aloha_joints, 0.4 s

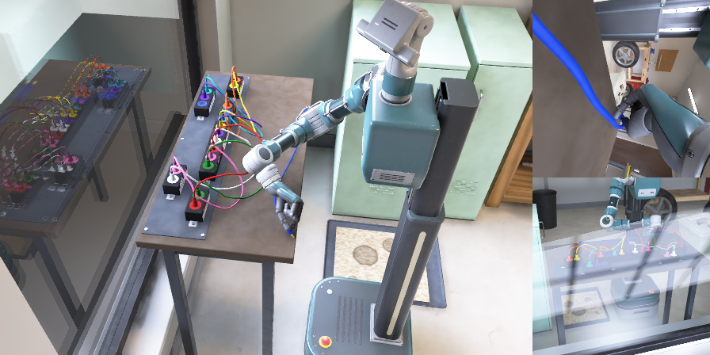R joints 35 26 -61 108 100 -82 -134, 287 112 15, -4 76 -65, -100 -4 2, 0, tips 0 48 118, 22 49 122, 6 45 63, -10 43 56, -22 42 51. Torso joints 697. Base. Camera 196 1061 1120, 12 -72 -69, -99 -16 0
[0.611, 0.453, -1.066, 1.880, 1.740, -1.427, -2.331, 0.00, 0.000, 0.048, 0.118, 0.022, 0.049, 0.122, 0.006, 0.045, 0.063, -0.010, 0.043, 0.056, -0.022, 0.042, 0.051, 0.697, 0.000, 0.000, 0.000]

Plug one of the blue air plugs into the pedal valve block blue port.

[0.621, 0.450, -1.068, 1.881, 1.736, -1.426, -2.317, 0.00, 0.014, 0.052, 0.118, 0.019, 0.042, 0.119, 0.006, 0.045, 0.065, -0.010, 0.043, 0.058, -0.022, 0.041, 0.053, 0.696, 0.000, 0.000, 0.000]
